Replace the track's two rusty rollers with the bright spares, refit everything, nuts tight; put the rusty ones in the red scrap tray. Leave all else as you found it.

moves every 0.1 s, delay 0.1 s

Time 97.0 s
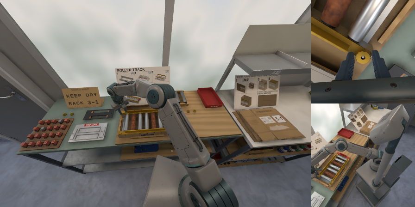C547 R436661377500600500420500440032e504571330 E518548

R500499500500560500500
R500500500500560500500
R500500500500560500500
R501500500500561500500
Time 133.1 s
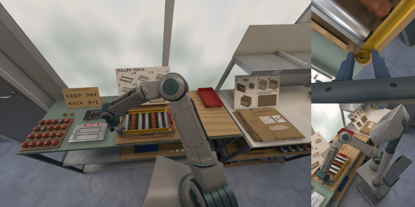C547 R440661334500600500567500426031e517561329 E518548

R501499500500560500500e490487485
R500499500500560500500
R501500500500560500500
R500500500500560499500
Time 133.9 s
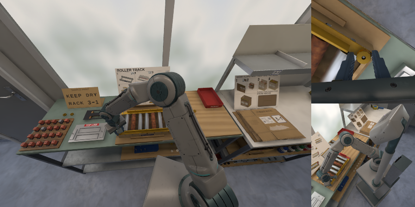C547 R440661334500600500414500449031e507549314 E518548

R500500500501560500500
R500500500501560500500
R500500500500560500500
R500499500500560500500e490496486
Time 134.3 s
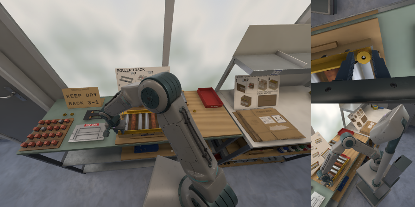C547 R440661334500600500404500530031e501546306 E518548

R500500500500560500500
R500500501500560500500
R500500500500559500500
R500499500500550500500
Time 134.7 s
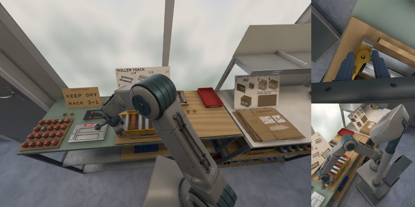C547 R440661334500600500458500591031e497545301 E518548

R501500500501537500488
R501500500500519500500
R501500500500503500500
R500500501500487500500
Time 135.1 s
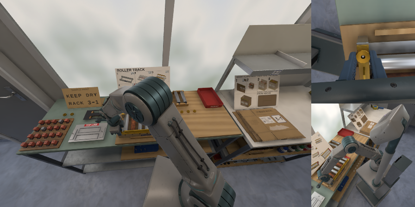C547 R440661334500600500490500599023e495545298 E518548

R500500501500473500500
R500500500500458500500
R500500500500446500500
R500500500500440500500e514504519
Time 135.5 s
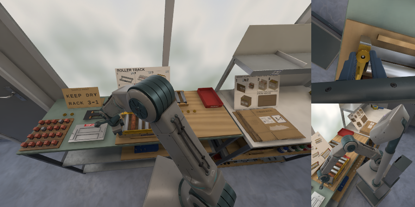C547 R440661334500600500450500586023e497545300 E518548

R500500500500440500500
R500500499499440500500
R501500499499440500500
R501500499499440500500
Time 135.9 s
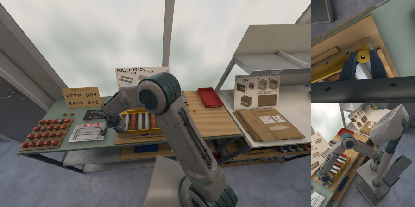C547 R440661334500600500401500510023e503547308 E518548

R501500499499440500500
R501500499499439500500
R502500499499439500500e514510520
R502500499499440500500
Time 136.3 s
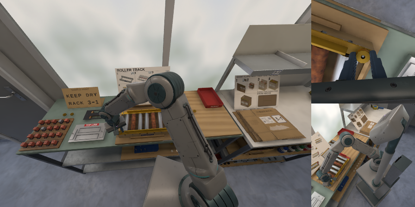C547 R440661334500600500426500432023e508550315 E518548

R502500499499440500500
R502500499500440500500
R502500499500440500500
R502500499499440500500e513515519
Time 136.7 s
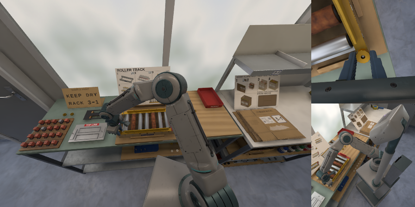C547 R440661334500600500500500400023e513554322 E518548

R502500499499440500500
R502500500500440500500
R502500500500440500500
R502500500500440500500e510518517
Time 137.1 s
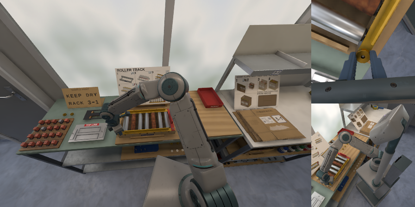C547 R440661334500600500574500433023e517560329 E518548

R502500500500440500500
R501500500500439500500
R501500500500439500500
R501500500500440500500e508519513
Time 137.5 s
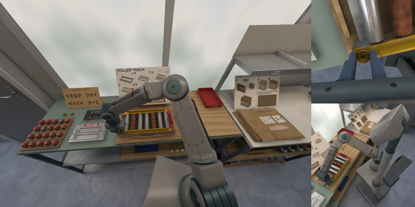C547 R440661334500600500599500511023e520567334 E518548

R501500500500442500500
R500500500500450500500
R500500500500462500500
R500500500500479500500
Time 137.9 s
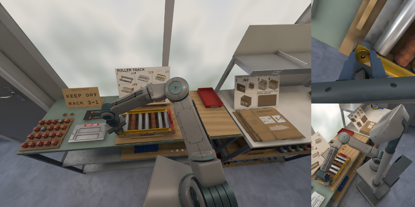C547 R440661334500600500570500572023e522573338 E518548

R500500500500492500500
hold
hold
R500501500500501500510
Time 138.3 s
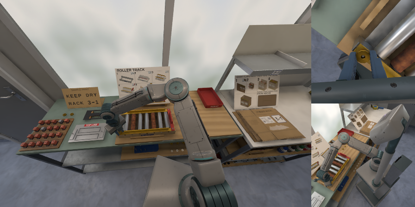C547 R440661334500600500565500576023e523573338 E518548

R500501500500505500508
R500500500500515500500
R500499500500527500500
R500499500500542500500e497491494
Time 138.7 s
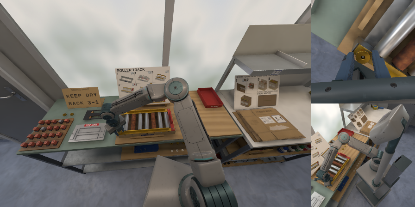C547 R440661334500600500578500563031e522571337 E518548

R500500500500553500500
R500500500500559500500
R500500499500560500500
R501500500500560500500e493484489
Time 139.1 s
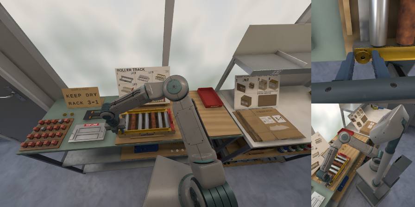C547 R440661334500600500600500490031e520565333 E518548

R500499500500560500500
R501500500500561500500
R500500500500561499500
R500500500500560499500e490487485
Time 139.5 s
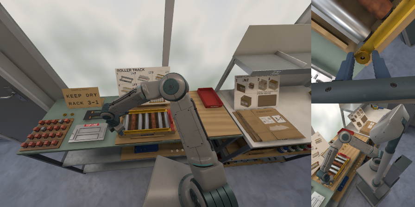C547 R440661334500600500567500426031e517561329 E518548

R500499500500560500500
R501500500500560500500
R501499500500560500500
R500500500500560500500e489489485
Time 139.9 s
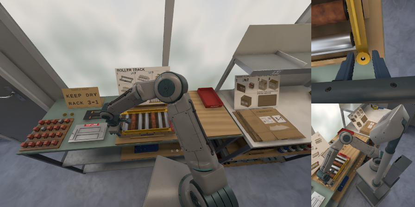C547 R440661334500600500480500402031e512553321 E518548

R500500500500560499500
R500500500500560499500
R500499500501560500500
R500499500501560500500
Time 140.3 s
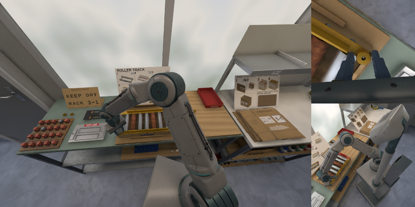C547 R440661334500600500420500440031e508550316 E518548

R501499500500560500500
R500500500500560500500e489495486
R500500500500560500500
R500500500500560500500
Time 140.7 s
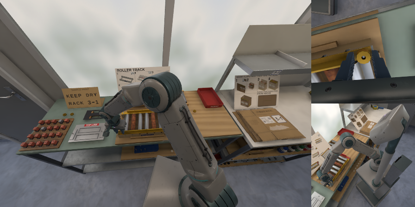C547 R440661334500600500404500529031e502547308 E518548

R501500500500560500500
R500500500501560500500
R500499500501559500500
R500499500500550500500
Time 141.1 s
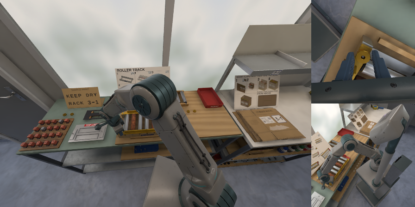C547 R440661334500600500458500591031e497545300 E518548

R501500500500537500488
R501500500500519500500
R500500500500503500500
R500500500500487500500
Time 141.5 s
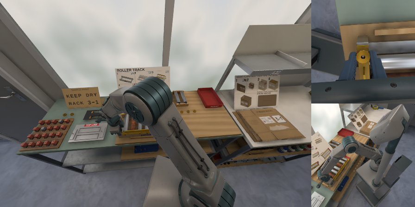C547 R440661334500600500489500599023e495545298 E518548

R500500500500473500500
R500500500500457500500e511502515
R500500500500446500500
R500500500499441500500
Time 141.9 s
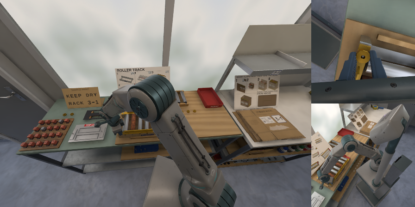C547 R440661334500600500440500580023e498545302 E518548

R500500499499440500500
R500500499499440500500
R501500499499440500500
R501500498499440500500
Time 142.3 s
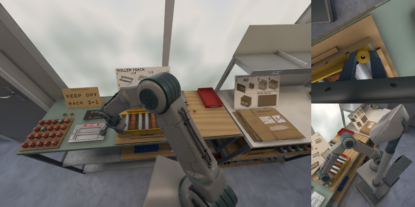C547 R440661335500600500401500510023e503547309 E518548

R501500498500440500500
R501500498499440500500e514509520
R502500498499439500500
R502500498499439500500
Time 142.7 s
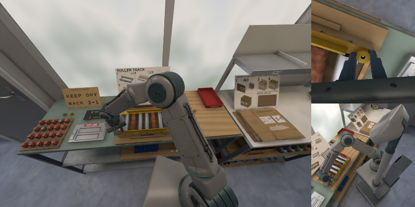C547 R440661335500600500419500441023e507549314 E518548

R502500498499440499500
R502500498499440499500
R503500499499440500500e513514519
R503500499500440500500
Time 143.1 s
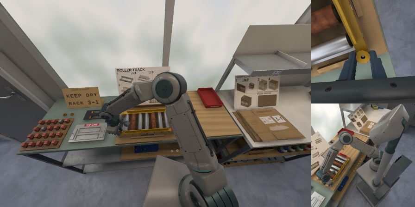C547 R439661334500600500500500400023e513555323 E518548

R503500499500440500500
R502500499500440499500e511517517
R502500500500440499500
R502500500499440500500
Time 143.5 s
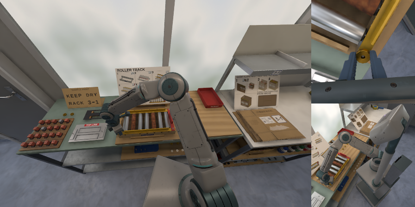C547 R439661334500600500574500433023e517561329 E518548

R502500500499440500500
R502500500500440500500
R501500500500439500500e508519514
R501500500500439500500
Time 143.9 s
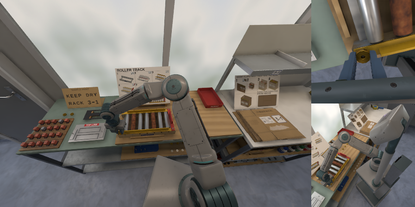C547 R440661334500600500600500500023e520565333 E518548

R501500500500441500500
R500500500500451500500
R500500500500462500500
R500500500500479500500
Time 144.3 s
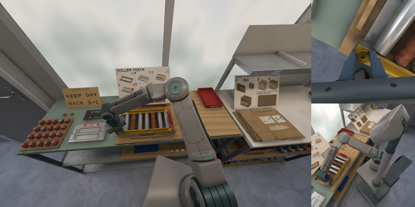C547 R440661334500600500570500571023e522573338 E518548

R500500500500491500500
hold
hold
R500500500500502500510
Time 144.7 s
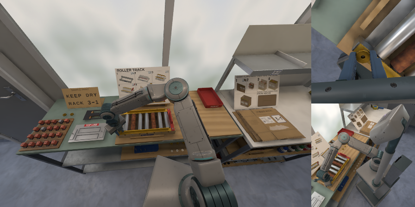C547 R440661334500600500564499577023e523573338 E518548

R500500500500505500508e501502501
R500500500500515500500
R500500500500528500500
R500500500500542500500
